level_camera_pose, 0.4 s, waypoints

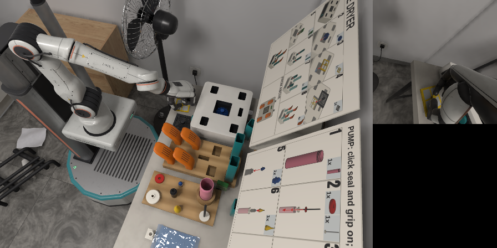R -52 1003 677, 11 98 -14, 85 -2 53, 1, tips 24 47 155, 26 77 156, 9 62 95, -14 58 85, -30 58 77. Base. Camera 979, -4 87 50, 100 4 0
R487751419511598486585498553001t500500500i500500500m500500500r500500500l500500500 B500500500

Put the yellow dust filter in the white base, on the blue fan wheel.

R487742419511598486585498552000t500504499i501497499m500500499r500501499l501500500
